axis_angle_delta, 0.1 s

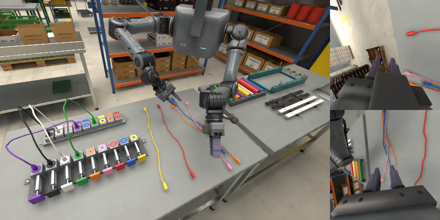R 475 10 162, -28 65 -71, 63 -43 -65, 28. L 735 239 159, 65 27 -71, -71 -13 -69, 28. Base. Camera 1148 127 678, -73 -19 -65, -31 95 7

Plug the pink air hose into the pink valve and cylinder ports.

right position: 0.1 -0.1 0.0; rotation: 0.13 -0.69 -0.71 0.1
left position: 0.1 -0.1 0.0; rotation: -0.39 -0.18 0.90 0.2
base: -1.3 0.8 3.9
